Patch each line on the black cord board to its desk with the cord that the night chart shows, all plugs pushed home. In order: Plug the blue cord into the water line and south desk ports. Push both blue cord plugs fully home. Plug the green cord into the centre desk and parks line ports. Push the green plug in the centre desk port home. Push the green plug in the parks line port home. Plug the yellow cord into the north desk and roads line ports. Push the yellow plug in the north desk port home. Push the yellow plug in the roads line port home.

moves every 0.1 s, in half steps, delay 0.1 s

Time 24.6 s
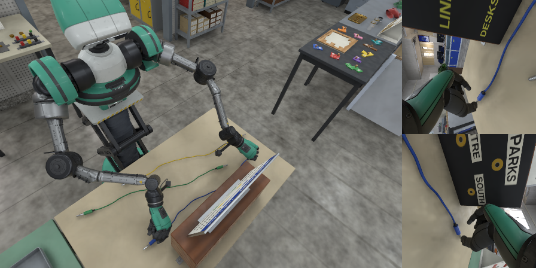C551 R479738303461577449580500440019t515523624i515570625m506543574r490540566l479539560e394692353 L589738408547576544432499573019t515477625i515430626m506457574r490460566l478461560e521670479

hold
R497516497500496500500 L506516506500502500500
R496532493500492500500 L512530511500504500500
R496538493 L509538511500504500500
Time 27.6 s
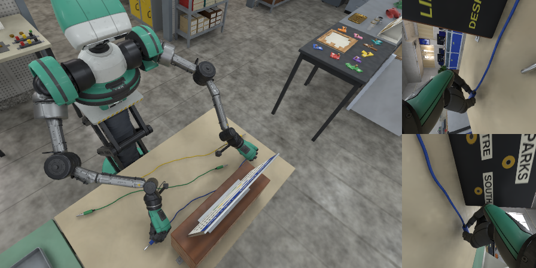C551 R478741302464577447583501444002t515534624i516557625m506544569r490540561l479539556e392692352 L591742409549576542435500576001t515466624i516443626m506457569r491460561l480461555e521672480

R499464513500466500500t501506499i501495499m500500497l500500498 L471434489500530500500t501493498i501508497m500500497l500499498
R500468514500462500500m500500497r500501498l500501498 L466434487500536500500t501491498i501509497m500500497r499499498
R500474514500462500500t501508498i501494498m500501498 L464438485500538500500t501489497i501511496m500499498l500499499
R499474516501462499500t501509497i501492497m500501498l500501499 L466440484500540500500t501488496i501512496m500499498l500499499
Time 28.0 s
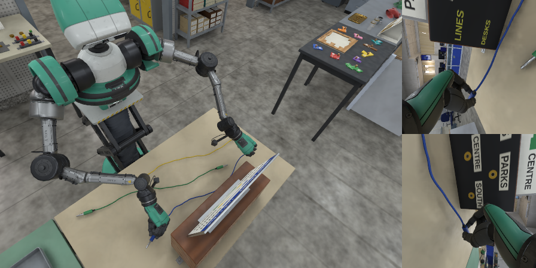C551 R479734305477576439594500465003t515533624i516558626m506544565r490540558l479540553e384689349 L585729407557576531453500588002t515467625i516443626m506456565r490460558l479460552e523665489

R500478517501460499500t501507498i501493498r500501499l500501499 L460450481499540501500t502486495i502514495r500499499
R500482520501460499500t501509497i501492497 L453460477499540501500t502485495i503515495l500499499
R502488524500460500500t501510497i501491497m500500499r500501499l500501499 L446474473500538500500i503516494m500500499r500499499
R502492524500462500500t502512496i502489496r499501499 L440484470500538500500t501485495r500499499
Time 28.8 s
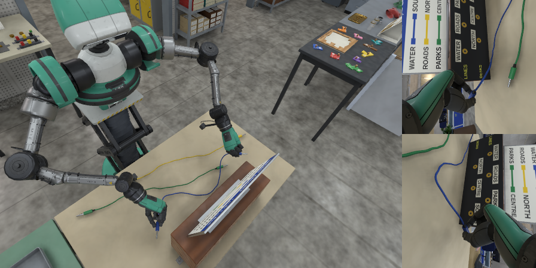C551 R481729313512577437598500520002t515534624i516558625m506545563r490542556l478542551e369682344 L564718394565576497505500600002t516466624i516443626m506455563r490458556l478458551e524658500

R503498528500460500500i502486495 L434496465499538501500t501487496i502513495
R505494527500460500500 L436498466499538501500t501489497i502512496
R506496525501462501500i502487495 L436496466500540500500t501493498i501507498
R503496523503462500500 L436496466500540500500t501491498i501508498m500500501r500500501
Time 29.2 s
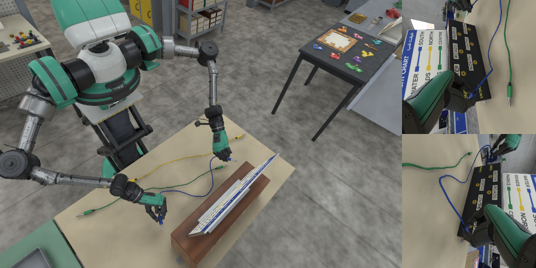C551 R483729319529576442589501546002t515534624i516557625m506545563r490543556l478542551e366677341 L551718386561576480531500595002t515466624i516443626m506455563r490457556l478458551e524657499

R505498524503460500500 L434494465500538500500t501490497i502510497e505478477
R507500518500460500500 L437496465500538503500t501488497i502512496
R516512507500464500500e521494495 L453500463501536501500t501490497i502511496m500500499r500499499
R521524495500468500500e534510499 L474506461500534500500t501489497i502512496
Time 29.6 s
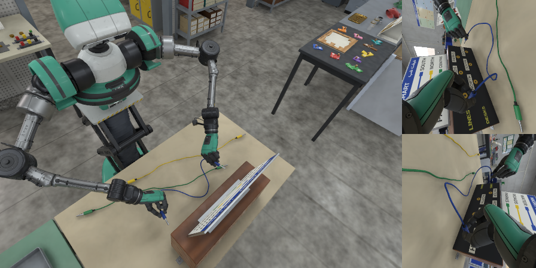C551 R485729324543577452574501568002t515534624i516557625m506545563r490543556l478542551e367672340 L538717378553577464556500583002t515466625i516443626m506455564r490457557l478458551e525653495

R528532485501474499500t502512496i502489496e541522506 L499510460500528500500t501487496i502513496
R526534481501482499500t501508498i501494498 L516510466499520501500t501488496i501511496
R515522487500490500500t501506499i501495499l501500501 L515506478t501490497i501510497
R504508496m500500501r500500501 L504504493t502489496i502511496
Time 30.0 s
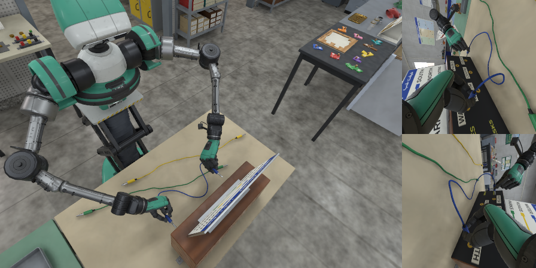C551 R490735321550577460562500578003t515534624i516558625m506545563r490543556l478542551e374676341 L538719371547577456569500573002t515466625i516443626m506455563r490457556l478458551e525653487

L500498500499502499500t502490497i502510497
R499498501i501494498m500500502l500499501 Lt501492498i501508498m500500501r499500500
L500500503500500500500r499501501l500500501
L500500500i501508497m500500502
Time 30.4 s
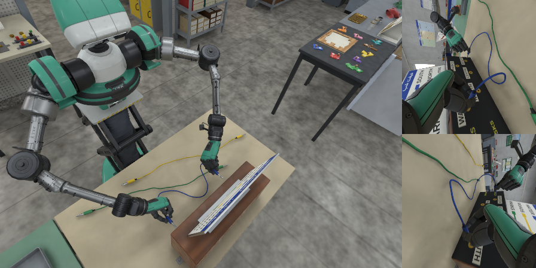C551 R490735321551577460561500579003t515534625i516558626m506545564r490543557l478541552e375677341 L538719370546576455570500572002t516466624i516442627m506455563r490457556l478458551e525654486

Lr500501501
hold
hold
R504498496 L506500497500502500500
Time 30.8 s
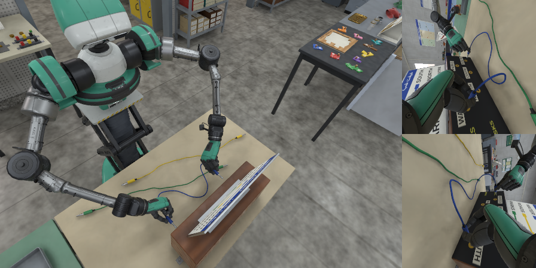C551 R490735321550577460562500579003t516534625i516558626m506545565r490543557l478541552e375677341 L538719370546577455569500572002t515467625i516443626m506455565r490458557l478459552e525654486

R510498490 L510502493501504501500
R512496487 L514502491503506503500
R511496488500502500500 L514500488501506501500
R510496487 L513500490501506501500
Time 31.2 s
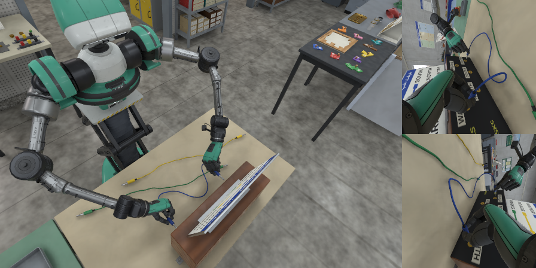C551 R492735319550577460562500579003t516534625i516558626m506545565r490543557l478541552e377677341 L540720369544578455572500570002t515467625i516443626m506455565r490458557l478459552e525656485

R508498491 L510500493501506501500
R507498493 L508500494
hold
hold
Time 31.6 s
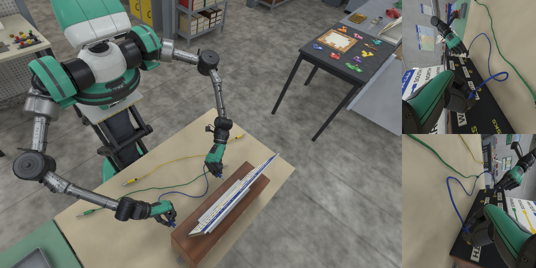C551 R494735317550577460562500578003t516534625i516558626m506545565r490543557l478541552e379677341 L542720367542578454574500567002t515467625i516443626m506455565r490458557l478459552e524659483

L500500500
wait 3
L500498500500496500500
L499498501499494499500
L500500503499494499500e503486503
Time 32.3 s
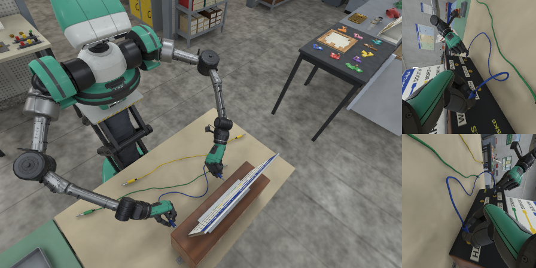C551 R494735317550577460562500578003t516534625i516558626m506545565r490543557l478541552e380677341 L542720367543578455573500569002t515467625i516443626m506455565r490458557l478459552e524659482

L500500503499494499500
hold
L501498499500496500500
L501500499500498500500
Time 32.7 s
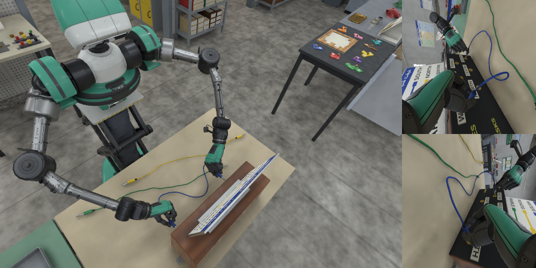C551 R494735317550577460562500578003t516534625i516558626m506545565r490543557l478541552e380677341 L542720368545577455570500571002t515467625i516443626m506455565r490458557l478459552e525656483

hold
hold
L500498500
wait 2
R501498496 L501498499
R503498494 L504498496
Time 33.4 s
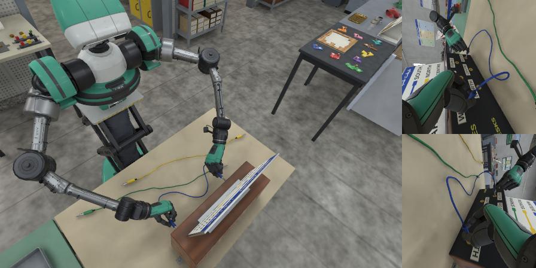C551 R494735317550577460562500578003t516534625i516558626m506545565r490543557l478541552e380677341 L543720367545577456570500571002t515467625i516443626m506455565r490458557l478459552e525656482

R505498491 L507498493
R508498491 L508500491
R511498491 L508498491
R508498491 L507498493
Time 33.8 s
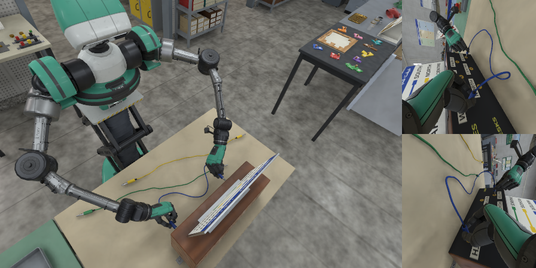C551 R495734316550577460562500578003t516534625i516558626m506545565r490543557l478541552e381678341 L544720366545577456570500571002t515467625i516443626m506455565r490458557l478459552e525657481

R504500496 L504498496
hold
hold
hold
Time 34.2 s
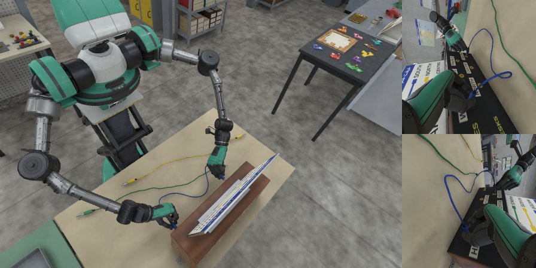C551 R496734315550577460562500578003t516533625i516558626m506545565r490543557l478541552e383678342 L545720365545577456570500571002t516467625i516443626m506455565r490458557l478459552e524657480

Rt500505499i500496499r500500501 Lt501493498i501505499l501500501
Rt500502500i500499500r500500501 Lt500498499i500502499l500500501
Rt500499500i500501500r500500499 Lt500501500i500499500l500500499
Rt500498500i500501500r500500499 Lt500502500l500500499
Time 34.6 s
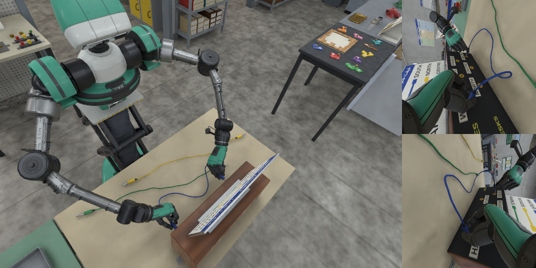C551 R496734315550577460562500578004t516533625i516559626m506545565r490543558l478541552e383678342 L545720365545577456570500571003t516467625i516442626m506455565r490458557l478459552e524657480

Rt500498500i500502500 Lt500502500i500498500
Rt500497500i500502500 Lt500502500i500497500
Rt500497500i500504500 Lt500505500i499493500m500500501r500500501l500500501
Ri499504500m500500502r500499502l500500503 Lt500503500i499495500m500500502r500500502l501502503
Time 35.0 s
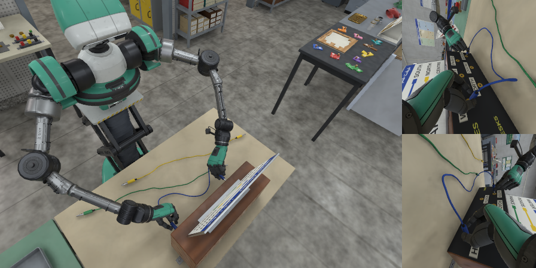C551 R496734314550577460562500578008t516530625i516561626m506545565r490543557l478541552e383678342 L545720365545577456570500572007t515470625i516440626m506455565r490458557l478459552e524657480

Rt499499500m500497505r500497504l500499503 Lt500501500m500503505r500501506l501502505
Rm500498505r500498506 Lt500499500m500502505l500501504
Rm500500503r500500504l500500502 Lm500500503r500500504l500500503
R499500501m500500502r500500504l501500502 L497500503m500500502r500500502
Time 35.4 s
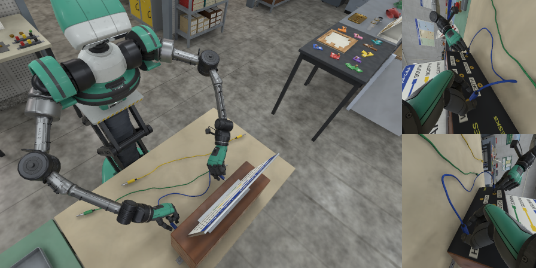C551 R496734314550577460562500578010t515529625i515564626m507543570r490540562l478540555e383678342 L545720365545577456570500572010t515472625i515435626m506458570r490459563l478460556e524657480

R496500504m500500502r500500502 L494500506m500500502r500500502l501500502
R487502510m500500502r500500502l501500502 L489502514m500500502
R482502516m500500502r500500502 L483504520m500500502
R479502516m500500502l500500502 L481504523m500500502r500501501l500500501
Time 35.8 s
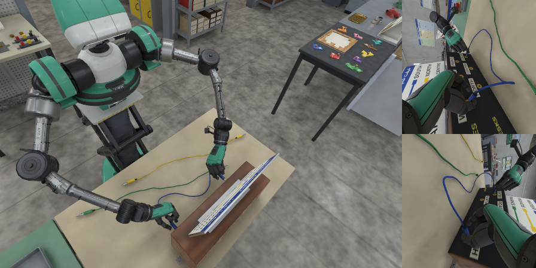C551 R494735316550577460562500578010t515529625i515565626m507543572r490540565l479540558e382678342 L543720367545577456570500571010t515471625i515435626m506457572r490459565l479460558e525657481

R483502514 L482502519m500499502
R489504509m500501501l500499501 L489502512
R496502504
hold
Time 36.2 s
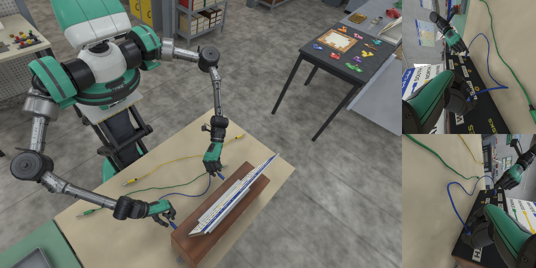C551 R491735318550577460562501578010t515529625i515565626m507543574r490540566l478539559e377678341 L540721370546577456570500572010t515471625i515435626m507457574r490460566l478460559e525656485

hold
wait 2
Rt500505500i500495500 L502502504t499496500i500505500
R499500499t500507500i500493500 L503504506t500494500i501508500
Ri501493500 Lt500494500
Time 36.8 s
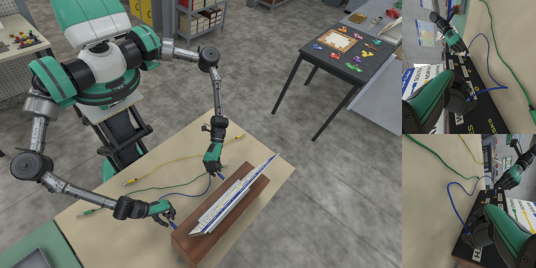C551 R492735318550577460562500578009t515530625i515564626m507544574r490540566l478539559e377678341 L541721370545577456570500571009t515471625i515436626m507456574r490460566l478460559e525656485

Rt500506499i501493499 Lt500494499i501508499
Rt500506499i501493499 L501498501t500495500i501507499
Rt500505500i501494500 Lt500495500i501506499
Rt500503499i500497499 Lt500498499i501503499
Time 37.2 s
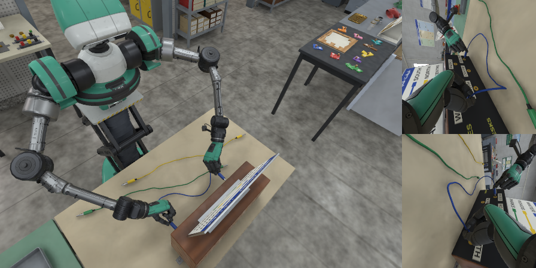C551 R491735318550577460562500578000t515536625i516556626m507544574r490540566l478539559e377678341 L541721371545577456570500571000t515464624i516444626m507456574r490460566l478460559e525656486

Rt501508497i502491497m500500499r500500498l501500499 Lt500493497i501509497m500500499r500500499l501500499
R501498499t501514495i502485495m500500497r500500497l501500497 L498496496t501488496i502514496m500500497r500500497l501500497
R504496498t501514496 L497494492t501487496i502515495
R508496494t501514496m500500497r500500497l501500497 L503494489m500500497r500500497
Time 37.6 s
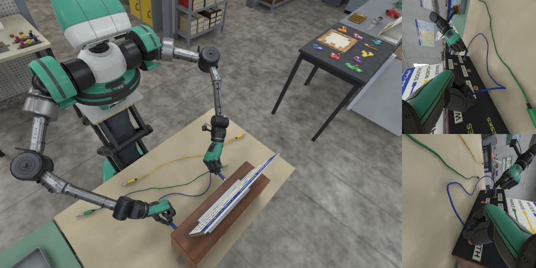C551 R491735318550577460562500578000t515538624i516555626m507544573r490540565l479539558e377678341 L541721371545577456570500571000t515464624i516447626m507456573r490460565l479460558e525656486

R513498490m500500497r500500497l501500498 L511496486t501486496m500500497r500500497l501500498
R514500486m500500497l500500498 L515498484m500500497l501500498
R515498484m500500497r500500497l500500498 L518498484m500500497r500500497l500500498
R515500484 L517500486m500500497r500499497l500500498
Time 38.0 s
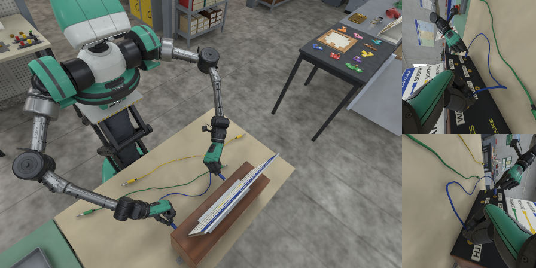C551 R493735317550577460562501578000t516538625i516554626m507544569r490540561l479539555e379678342 L541720369545577456570500571000t515463625i516447626m507456569r490460561l479460555e525657483

R514498483m500500497r500501497l500501498 L518498487
Lm500500497r500499498l500499498
Rm500500497r500501498l500501498
L515502490
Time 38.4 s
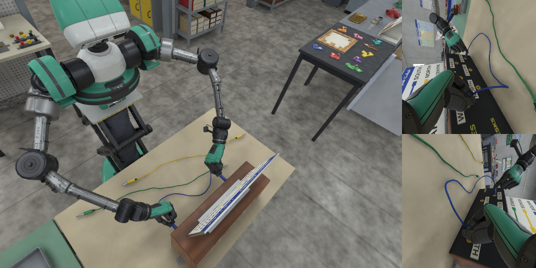C551 R494735316550577460562500579000t518538625i516555626m507544566r490541558l479540553e381678342 L542720368545578456570500571000t516463625i516447626m507456566r490459558l479460553e524658482

Rm500501498r499501499l500501499 Lm500499498r500499499l500499499e500496494
hold
hold
Ri503485494r500501499 Lr499499499
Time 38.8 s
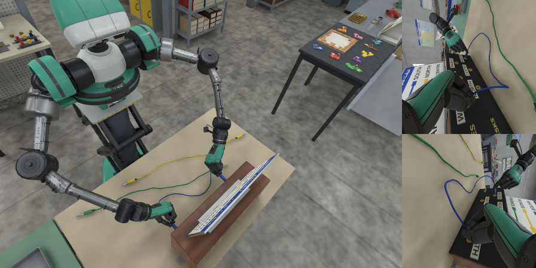C551 R494735316550577460562501579000t518538625i516555626m507545563r490541557l478541551e381678342 L542720368545578456570500571000t516463625i516447626m507455563r490458557l478459552e525657482

R512500487 L518500487
R517500483 L522500483
R519500477e521496501 L526498478
R523500473e527496501 L526502478
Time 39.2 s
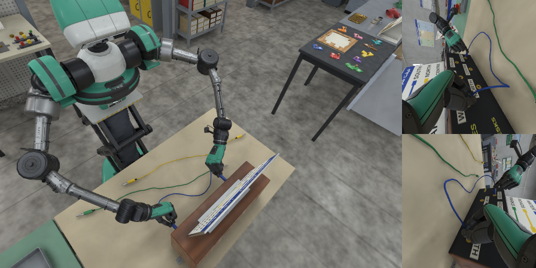C551 R494735316550577461562500579000t520539625i518555626m507545563r490542556l478541551e382678342 L543720367545578456570500571000t518463625i516447626m507455563r490458556l478459551e524657481

R525500471 L525502480
hold
R507504490 L511500494
R499504499 L503500503
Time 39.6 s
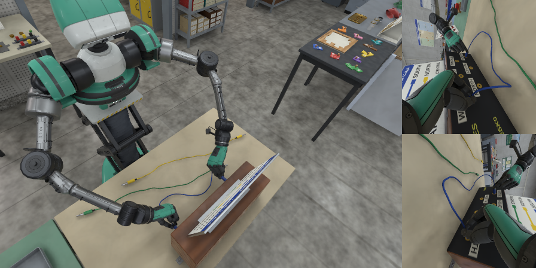C551 R496734314550577461562500579000t520539625i518555626m507545563r490542556l478541551e385678342 L545720365545578456570500571000t518464625i516447626m507455563r490458556l478459551e524658479

R494504503 L499502504
L499502504
hold
hold
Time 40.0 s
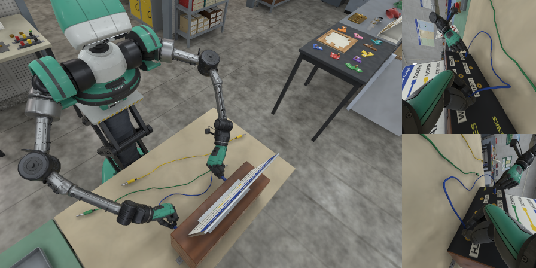C551 R496735314550577460562500578000t518539625i517555626m507545563r490542556l478541551e383678342 L545720366545577456570500571000t516463625i516447626m507455563r490458556l478459551e524658480

hold
R496500504i501485495r500501499l500501500 L500500503r500499500
R492496506t498506497i501492497m500500502r500500501l500500501 L499500504t499493497i501507497m500500502r500500502l500501501
R485478513t498494499i500505499m500499504r500499504l500499503 L496498504t499505499i499494499m500501506r500501504l501502503
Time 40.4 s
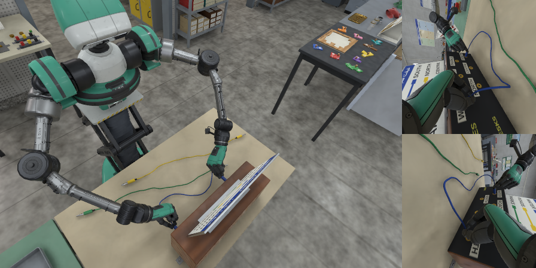C551 R495735314550576460562500578000t517539625i516555626m507545563r490543556l478542551e383678342 L545720366545577456570500571000t516463625i516446626m507455563r490457556l478459551e524658481

R481454520t499486500i499517500m500499509r500499506l501497507 L493494507t499513500i499485500m500501510r500501506l501502507
R471428527t499484500i498517499m500499505r500499505l501498506 L490484510t500515500i499484499r500501504
R464418532500502500500i498511500e446454484 L489474512t500511500m500500505
R453424532501512501500t500495500m499500502r500500502l500500502e433448486 L485468516t500504500i500495500r500500502l500500502
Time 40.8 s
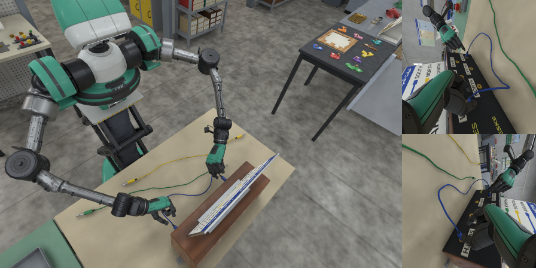C551 R491725319550576459562501578016t515526624i515569626m507544570r490541562l479539558e376674340 L543719367546577456570500572016t515475624i515432625m507456573r490459562l479461558e525657482

R445440528501524501500r500500502l500500502 L478466520i500499500
R444470521501534501500r500500502 L468474533500496500500r500500502e504464537
R448490514500538500500m500500502r500500502 L463482542500492500500r500500502
R449504510501540499500m500500502r500499501 L474494536500484500500
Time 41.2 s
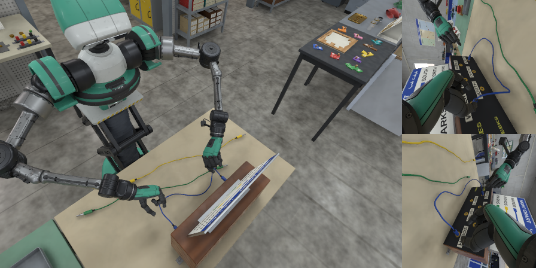C551 R480715323542577451575501566020t515523624i515571626m506543572r490541564l478539560e363665338 L538713372546577456569500573019t515477624i515429625m507456574r490459564l478461559e525651488

R449508510501542499500r500499501 L491506521501476501500r500501501
R452508507500542500500 L500512511501472501500r500501501
R451508505500542500500 L503512508501472501500
R451506505500542500500 L504512510500472500500
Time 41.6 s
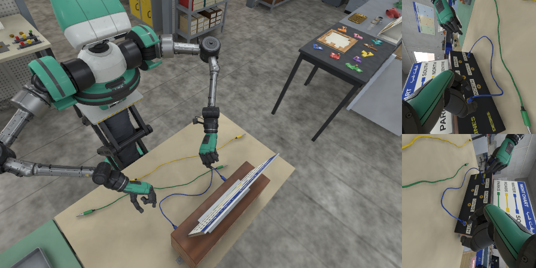C551 R469717324527577442590500543019t515523624i515571626m506543573r490540566l478539560e354664340 L536714377552577464556500583019t515477624i515430625m507456574r490460566l478461559e525647492

R451506505500542500500 L504510513500472500500
R451506505500542500500 L505510513500472500500
R452506504499542501500 L506510511501472499500
R452508504499542501500 L504512510501472499500
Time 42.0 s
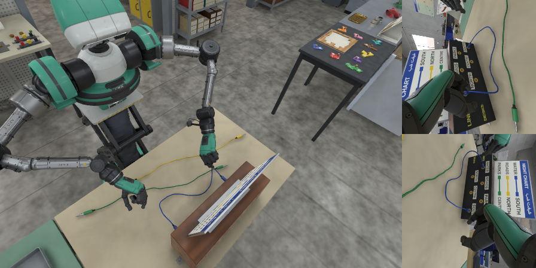C551 R459718325510577437599500515019t515523624i515571626m506543573r490540566l478539560e348665342 L538716380558577475539500592019t515477624i515430625m507456574r490460566l478461559e525652493

R452508504500542500500 L504510510499472499500
R449508504500542500500 L504510510499472499500
R451508505500542503500 L506510511500472500500
R451508505500542503500 L504510510500472500500
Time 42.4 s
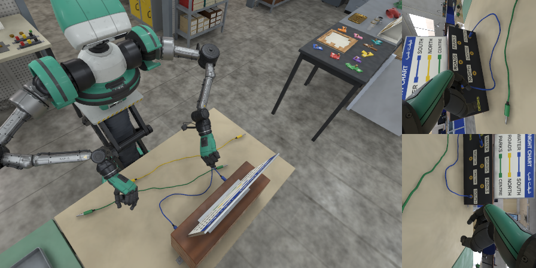C551 R448720326492577436599499486019t515523624i515571626m506543573r490540566l479539560e346666344 L539718382562577487521500598019t515477624i515430625m507456574r490460566l478461559e525656493

R452508504499542501500 L504512510501472499500
R451508502499542501500 L504512510501472499500
R451508502500542503500 L504512510501472499500e500508480
R451508502501540501500 L504512510500472500500e500506480
